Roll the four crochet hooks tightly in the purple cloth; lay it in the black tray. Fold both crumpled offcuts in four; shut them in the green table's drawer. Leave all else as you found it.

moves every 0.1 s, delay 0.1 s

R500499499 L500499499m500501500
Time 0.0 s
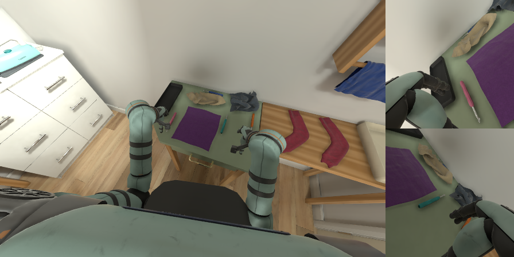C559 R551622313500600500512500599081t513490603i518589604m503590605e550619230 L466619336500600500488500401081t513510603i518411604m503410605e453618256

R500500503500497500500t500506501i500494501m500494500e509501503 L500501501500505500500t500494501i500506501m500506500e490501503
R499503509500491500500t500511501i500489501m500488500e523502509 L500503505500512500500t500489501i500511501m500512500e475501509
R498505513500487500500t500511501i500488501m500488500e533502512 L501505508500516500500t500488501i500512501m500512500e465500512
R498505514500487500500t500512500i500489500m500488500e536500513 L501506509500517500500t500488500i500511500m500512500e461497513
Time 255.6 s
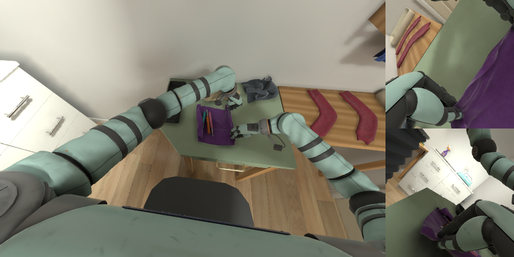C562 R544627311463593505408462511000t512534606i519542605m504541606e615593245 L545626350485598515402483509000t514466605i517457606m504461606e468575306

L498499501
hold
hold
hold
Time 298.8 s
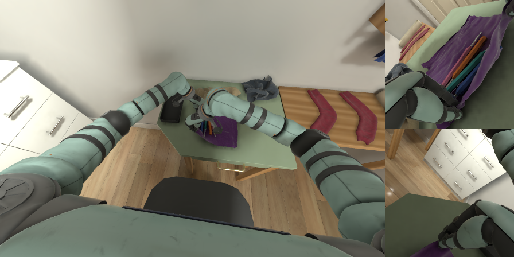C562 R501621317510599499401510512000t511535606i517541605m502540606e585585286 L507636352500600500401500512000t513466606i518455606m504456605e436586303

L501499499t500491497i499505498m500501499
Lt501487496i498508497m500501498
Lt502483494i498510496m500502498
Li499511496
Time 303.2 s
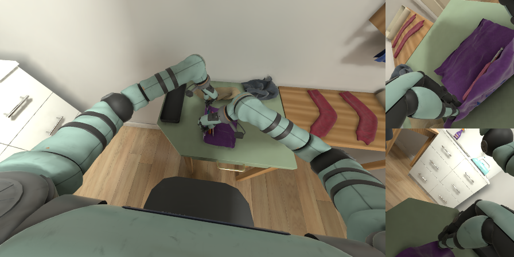C562 R512618315485599502402485512000t511535606i517540605m502540606e599590273 L516618351479597511403478509000t512460604i520456606m503459605e442574310

R512501498501500507500 L510500498501499505500
R509502498501500506500 L508501498501499504500
R508503498501500506500 L507501498501500503500
R508503498501500506500 L507502497500500503500
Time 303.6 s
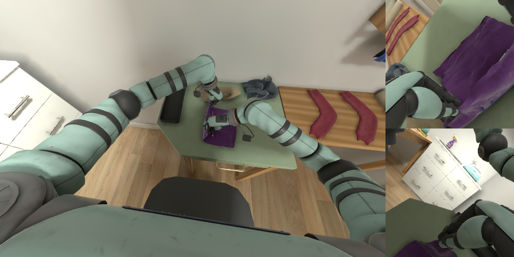C562 R516619314474597503404474511000t511535606i517540605m503540606e603593266 L520619351472595512405471509000t512460604i520456606m503459605e448572311

R508502498501500506500e501508486 L507502498501500504500
R508502498501500505500 L507501498501500504500
R504501498500500503500 L504500498
R501500499500500501500
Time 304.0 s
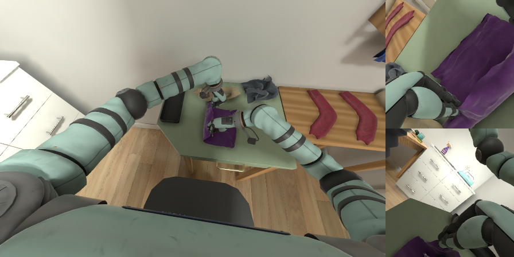C562 R519620314466594504407466511000t511535606i517540605m503540606e604596260 L523621350467594512406466508000t512460604i520456606m503459605e453571311

hold
hold
hold
R499498499
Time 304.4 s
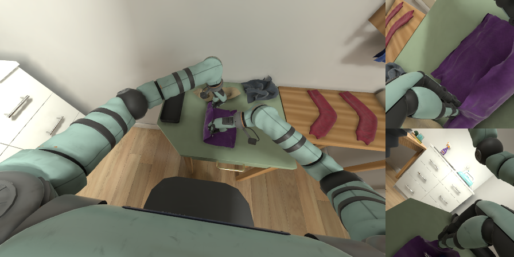C562 R520621314466594504407466511000t511535606i517540605m503540606e605596259 L523621350467594512406466508000t512460604i520456606m503459605e454571311

R498498499
R497498499 L498498499
hold
hold
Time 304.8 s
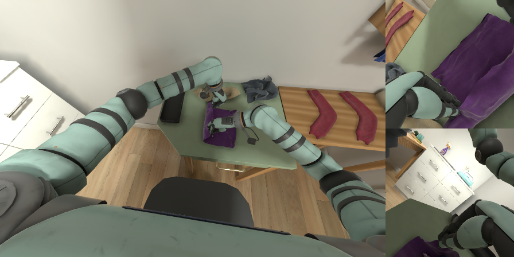C562 R519620314466594504407466511000t511535606i517540605m503540606e604596259 L523621350467594512406466508000t512460604i520456606m503459605e454571311

hold
R505502498500500503500 L505502498500499502500
R510506497501500506500 L510506498501499505500
R512508497501500507500 L512507497501500506500
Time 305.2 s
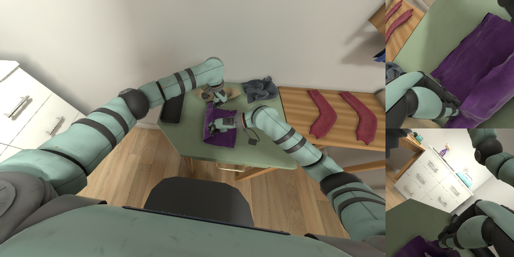C562 R521621314463593504408463511000t511535606i517540605m503540606e605597258 L524622350465593512407464508000t512460604i520456606m503459605e456571311

R512508498501500507500 L511507497501500505500
R510508498501500506500 L509508498501499505500
R507510498501500506500 L507509498501499505500
R506510499501500507500 L507510498501500504500
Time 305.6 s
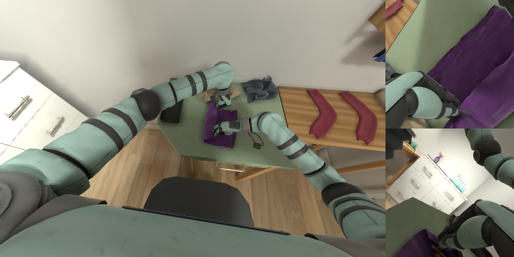C562 R525625313454589505412453510000t511535606i517540605m503540606e605600251 L529626350457589512411456507000t512460604i520456606m503459605e465569310

R506509498501500506500 L506508498501500504500
R504505498501500503500 L503504498
R501501499500500501500
hold
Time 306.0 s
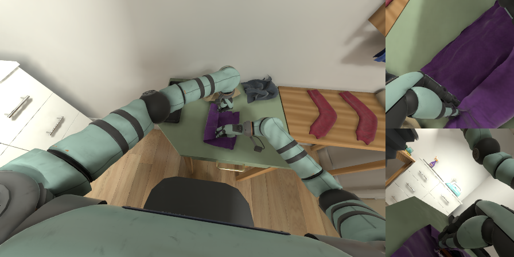C562 R527629313447585506416447510000t511535606i517540605m503540606e604603247 L531629350452587513413451506000t512460604i520456606m503459605e472569307

hold
hold
hold
R499499499
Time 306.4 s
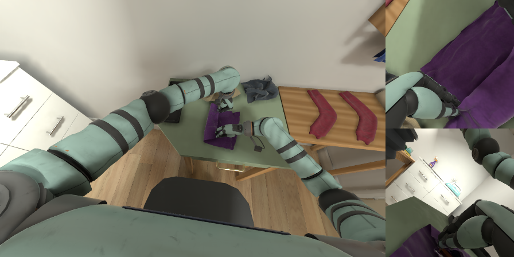C562 R527629313447585506416447510000t511535606i517540605m503540606e604603247 L531629349453587513413452506000t512460604i520456606m503459605e472569307

R501502498500500501500 L499501499
R503505498 L499503499
R503506498501500501500 L499504498500500501500
R503506498 L499504498
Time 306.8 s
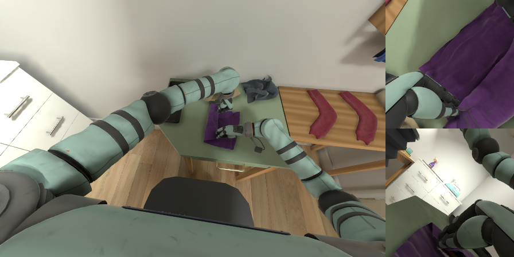C562 R528631313446584506416446510000t511535606i517540605m503540606e603603246 L531631350453587513413452506000t512460604i520456606m503459605e473569307

R504506498500500502500 L499504499501500501500
R504506498 L499504499
R501503498 L499502499
hold
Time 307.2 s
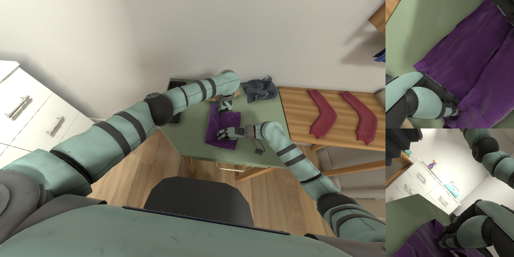C562 R530634312444583506418444510000t511535606i517540605m503540606e603604244 L531633350451586514414450506000t512459604i520456606m503459605e474570306

hold
hold
hold
hold
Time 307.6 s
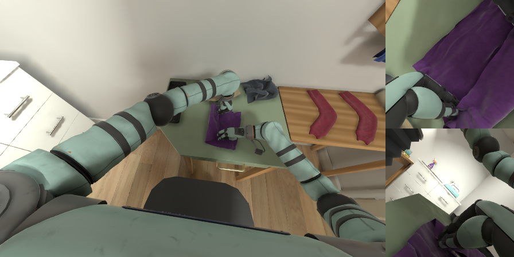C562 R530634312444583506418444510000t511535606i517540605m503540606e603604244 L531633350451586514413450506000t512459604i520456606m503459605e475570305

hold
Rt502513496i500493497m500496497 Lt502492497i497508497m500501499
Rt502503498i501503501m500503499 Lt501502500i498501499m500495500
Rt501494499i500505500m500511501 Lt502509500i499494499m500491500
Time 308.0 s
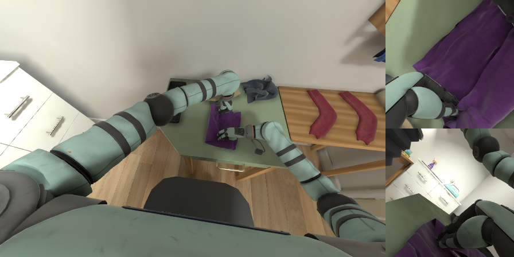C562 R530634312445583506418444510000t512535606i518540605m503541606e603604244 L531633350451586514413450506000t511459604i519456606m503459605e475570305

Rt501492499i500512501m501511500 Lt502514500i499490500
Rt500491499i500514500m501509499 Lt502515500i499493499m500493501
Rt500495500i500508500m500503499 Lt500509500
Rt500498500i500502500 Lt500503500i500500499
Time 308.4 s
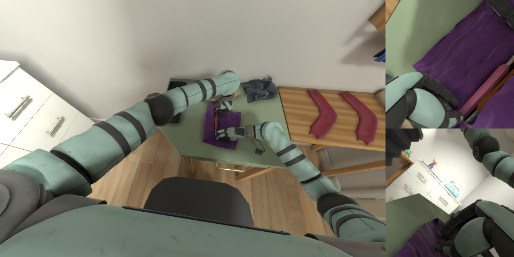C562 R530634312445583506418444510012t513528604i518552606m504552605e603604244 L531633350451586514413450506011t513472604i518448605m503450605e475570305

Ri500498500 Li500501500
hold
hold
hold
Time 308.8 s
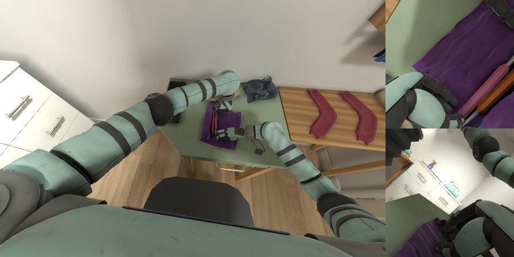C562 R530634312445583506418444510013t513527605i518552605m503552605e603604244 L531633350451586514413450506013t513474604i518448605m503449605e475570305

R500498499
hold
R499498499
L499497499
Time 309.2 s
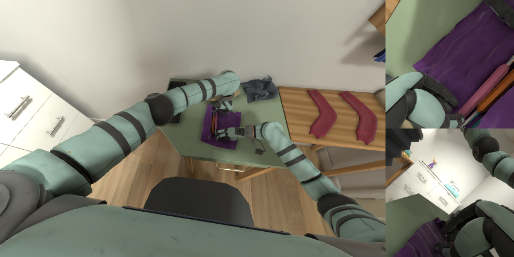C562 R530634312445583506418444510013t513527605i518552605m503552605e603604244 L531633350451586514413450506012t513473604i518448605m503449605e475570305

hold
R502494499500500499500 L500494498500500498500
R505489498500500497500 L503488498500500495500
R507487498500500496500 L505485499500501493500
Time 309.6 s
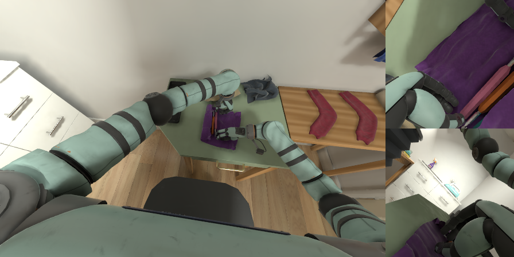C562 R531632312446584506417445510013t513527605i518552605m503552605e603604244 L532632349453587514412452506012t513473604i518448605m503449605e474570306

R508486497499500495500 L505485499500501493500
R509487497499500494500 L507486498501501492500
R509489496499501492500 L509488497501501490500
R509490495499502491500 L511490495501502489500
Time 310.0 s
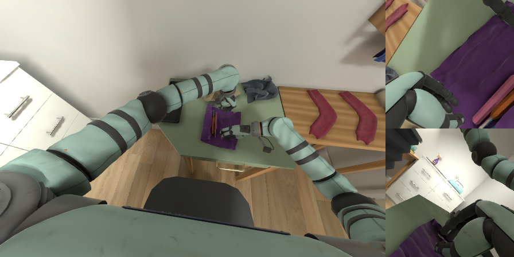C562 R535628311453588506413453511013t513527605i518552605m503552605e609599244 L536626349464592515407463507012t513473604i518449605m503449605e470570308

R509490495499501491500 L511490495502502489500
R509489495498501491500 L512490495502502489500
R509489495498502491500 L512490495501503489500
R507493496499502492500 L510493495501503490500
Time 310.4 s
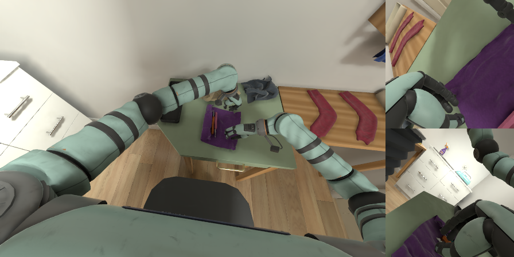C562 R540624309466594505407466514013t513527605i518552605m503552605e615593245 L542623348480596518403478509012t513473604i518449605m503449605e466572308

R504497497499501492500 L508498495501502492500
R503500497499501492500 L506502494501501494500
R503500498499502493500 L506503494501502494500
R502500497498501493500 L507502494501502493500
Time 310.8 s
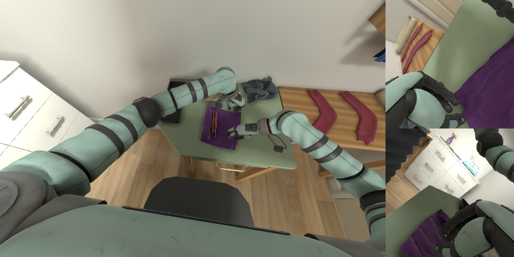C562 R543623308477597504404477517013t513527605i518552605m503552605e619588247 L546623346492598520401489512012t513473604i518449605m503449605e464575307

R501500497498501492500 L507502494500502493500
R501500498499501494500 L504501495
hold
hold
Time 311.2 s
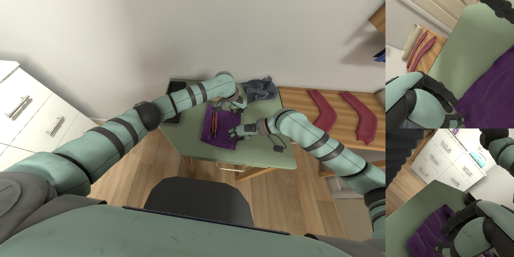C562 R544624308487599503403486518013t513527605i518552605m503552605e620586249 L549624344499598521401496514012t513473604i518449605m503449605e463578305

R495497501500500501500t500499500i500501500m500501500 L493497502500500502500t500501500i500498500m501498500
R492496503500500502500t500494500i500506500m500506500 L487495506499500504500t500504500i500496500m501496500
R491495504501501502500 L485495507499500506500
R491495504501501502500t500496500 L485495507499499506500
